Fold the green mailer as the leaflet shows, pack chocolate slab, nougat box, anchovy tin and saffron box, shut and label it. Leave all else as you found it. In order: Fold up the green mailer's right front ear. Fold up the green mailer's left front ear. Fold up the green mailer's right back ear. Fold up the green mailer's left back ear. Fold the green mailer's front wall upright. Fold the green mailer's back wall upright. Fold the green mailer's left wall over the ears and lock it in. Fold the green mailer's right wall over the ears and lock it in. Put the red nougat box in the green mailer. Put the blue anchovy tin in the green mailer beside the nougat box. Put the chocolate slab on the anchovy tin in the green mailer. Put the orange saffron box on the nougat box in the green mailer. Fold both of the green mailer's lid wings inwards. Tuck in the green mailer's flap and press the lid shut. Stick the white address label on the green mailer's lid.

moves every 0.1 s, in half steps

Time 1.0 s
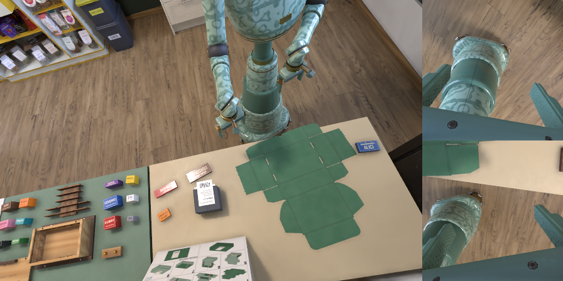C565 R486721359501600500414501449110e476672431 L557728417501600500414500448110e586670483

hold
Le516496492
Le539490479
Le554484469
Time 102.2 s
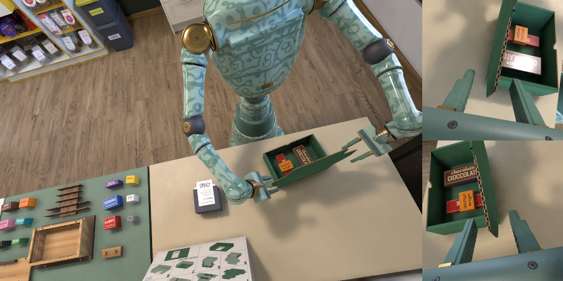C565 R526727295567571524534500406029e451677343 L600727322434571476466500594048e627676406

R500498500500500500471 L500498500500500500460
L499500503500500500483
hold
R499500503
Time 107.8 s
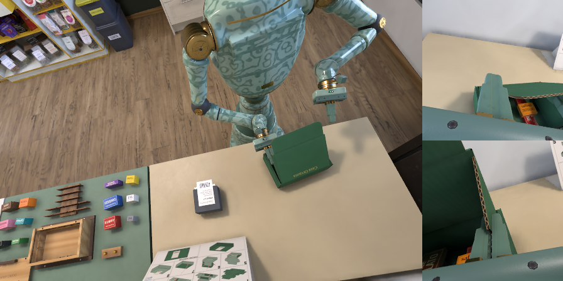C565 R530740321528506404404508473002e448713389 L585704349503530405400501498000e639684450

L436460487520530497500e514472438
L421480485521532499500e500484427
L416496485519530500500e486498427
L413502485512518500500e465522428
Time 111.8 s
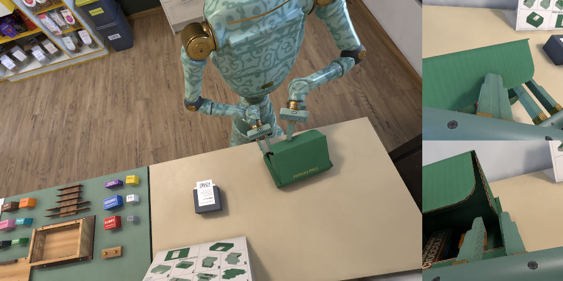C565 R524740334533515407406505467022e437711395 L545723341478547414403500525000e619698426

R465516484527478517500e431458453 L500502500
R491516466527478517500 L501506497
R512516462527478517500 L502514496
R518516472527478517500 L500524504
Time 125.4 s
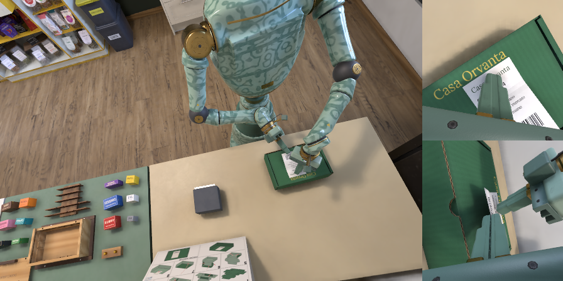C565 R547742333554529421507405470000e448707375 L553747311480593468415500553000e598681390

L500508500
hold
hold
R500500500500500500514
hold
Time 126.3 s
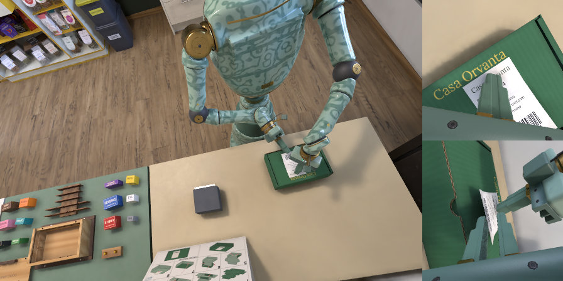C565 R547742334554529421507405470014e447707375 L553747311480593468415500553000e598681390

R471480541
R463470555
R450460556
R438452545e437482515
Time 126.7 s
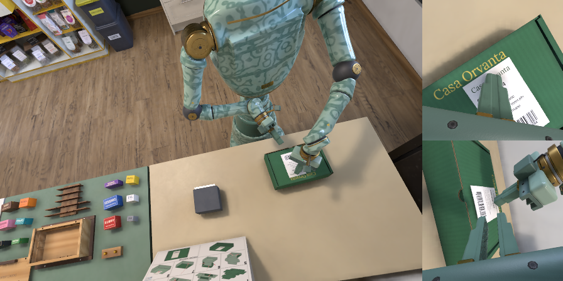C565 R540737343554529421507405470014e438707380 L553747311480593468415500553000e598681390

R426450524499500498526e427470503 L500498500
R418452503e419458498 L500482500
R417454494e420450495 L495476519
R424458495e429446494 L488490557
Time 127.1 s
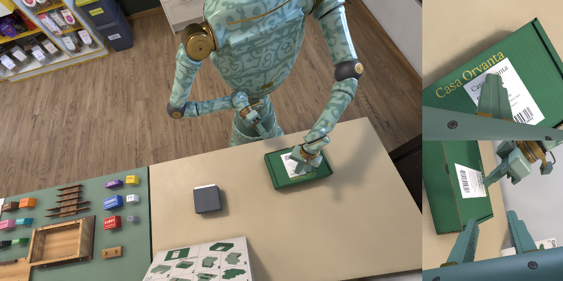C565 R523727347554529421507405470040e421698380 L553745311480593469415500553000e601681391

R436464495 L487512567
R453474496 L493524535
R471484494 L498524508
R488494496 L499512498500500500500
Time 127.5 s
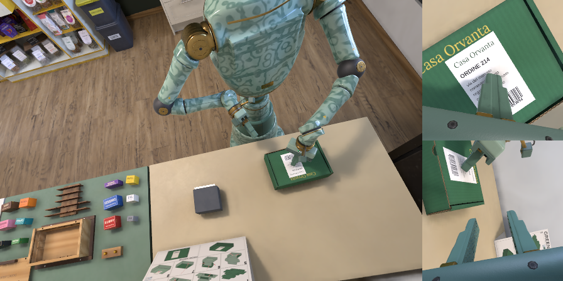C565 R511720346554529421507405470040e411689379 L551747321480593468415500553000e605684395

L500500500
R500500500 L500482500
L497476518
L488490554
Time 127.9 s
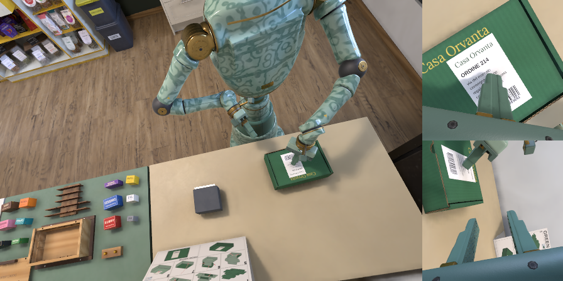C565 R510720346554529421507405470040e410689379 L550744322480593468415500553000e606684396

L488512561
L495526534
L498524508
L500514500
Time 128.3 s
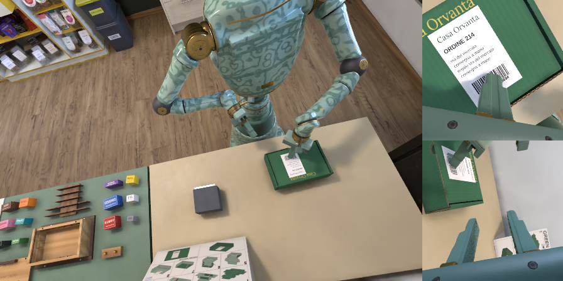C565 R510720346554529421507405470040e410689379 L549747330480593468415500553000e609687400

L500500500
L503482501
L514460503
L533444508
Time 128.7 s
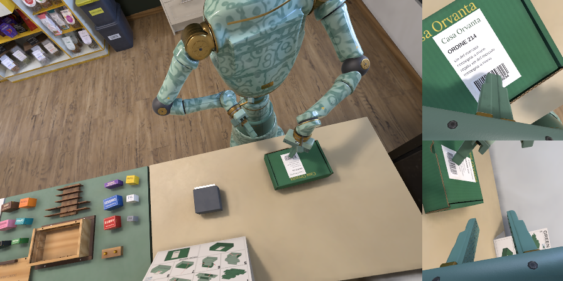C565 R510720346554529421507405470040e410689379 L549745330480593468415500553000e611685400

L553448514
L571460520
L582472523500500500540
L585476523
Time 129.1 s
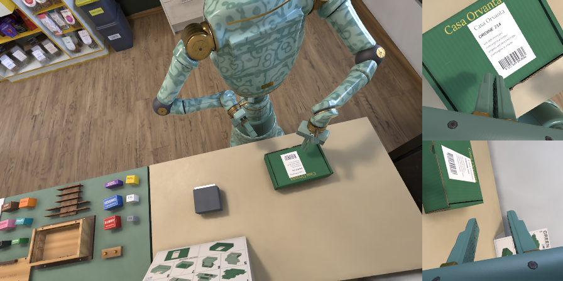C565 R510720346554529421507405470040e410689379 L564735335481593468415501553018e623680406

L585476523
L585478523
L583478522
L583478522
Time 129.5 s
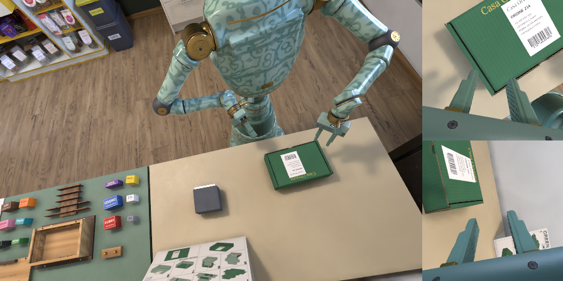C565 R510720346554529421507405470040e410689379 L582730340481593467415501553040e635675416

L582478523
L572480522501500502500
L560484517
L545488512
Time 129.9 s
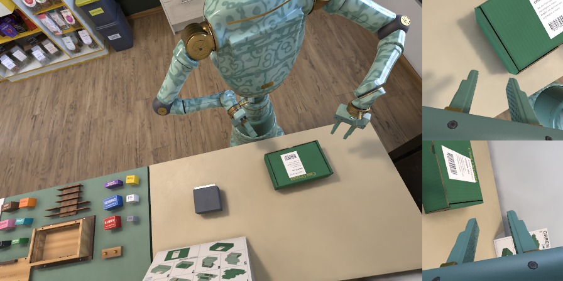C565 R510720346554529421507405470040e410689379 L597726344480593468415500553040e643669426

L529492508
L514496503
hold
hold
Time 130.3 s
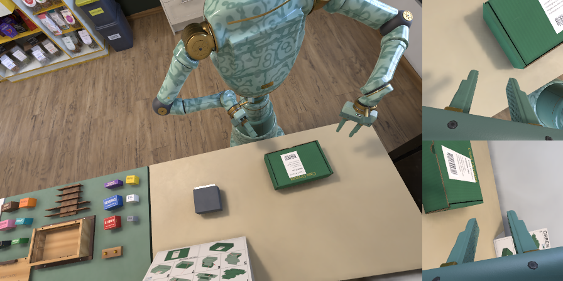C565 R510720346554529421507405470040e410689379 L602724346480593468415500553040e644668428

hold
hold
hold
hold
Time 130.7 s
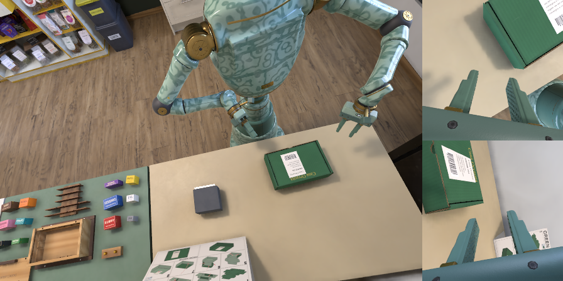C565 R510720346554529421507405470040e410689379 L602724346480593468415500553040e644668428

hold
hold
hold
hold
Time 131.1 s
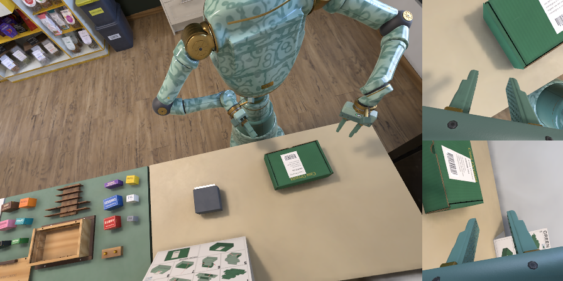C565 R510720346554529421507405470040e410689379 L602724346480593468415500553040e644668428

done
